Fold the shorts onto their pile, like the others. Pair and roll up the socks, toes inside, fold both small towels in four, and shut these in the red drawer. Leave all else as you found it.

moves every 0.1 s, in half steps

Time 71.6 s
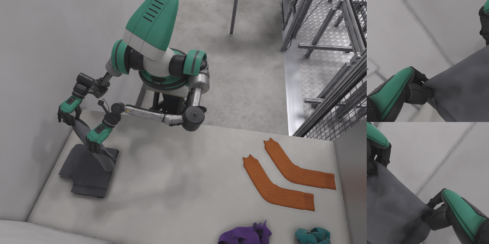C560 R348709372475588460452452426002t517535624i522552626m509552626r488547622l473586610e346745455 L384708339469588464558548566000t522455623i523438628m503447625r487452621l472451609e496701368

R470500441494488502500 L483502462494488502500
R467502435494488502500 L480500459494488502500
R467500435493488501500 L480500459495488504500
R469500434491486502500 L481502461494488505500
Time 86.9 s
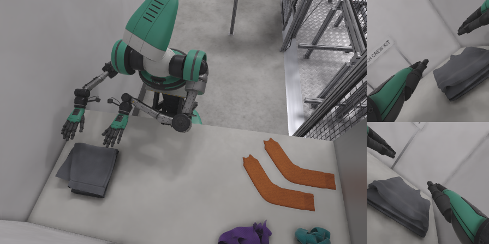C560 R338747380492585447488447416029t557603574i527642598m505652604r482643600l460622586e357751502 L391746370484585449525553581030t557396574i527356597m504346602r482355598l460377585e482728377

R500504479501502502500i500501499l500501499 L496508498503502500500t499500500
R497510460503502500500 L492516497504502499500
R495516443504502499500r500499500 L488524495504502499500e497500503
R495520433504502499500 L486530496504502499500
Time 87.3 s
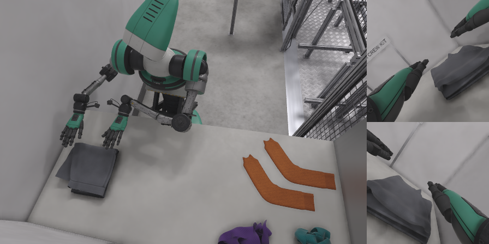C560 R337749372492586449486449415030t556604574i527643597m505654602r483643600l460623585e354752495 L389749369484586451526551582030t557397574i527356597m504346602r482355598l460377585e482729378

R496522432504502499500r500499500 L486530496506502498500t498499500
R498524430504504499500r499504495 L486530496506502498500t501500500
R498524430503504500500 L486528496504504499500t501500500
R499524432503504500500 L489530496504504499500t501500500
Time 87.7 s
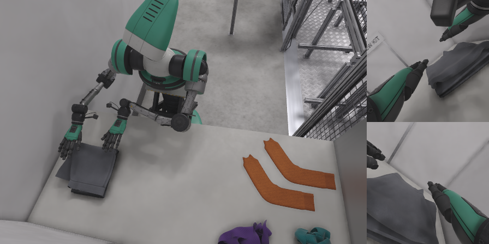C560 R336755356491588453484452414030t556604574i527643597m505654602r482642601l460623585e351753481 L386756368484588455529547583030t557396574i527356597m504346602r482355598l460377585e481730379

R497526433503502500500 L492532497504502499500
R497526433503502500500r500499500 L492532497504502499500t501500500
R496528432503502500500r500503496 L493532498
R499528432 L493530498
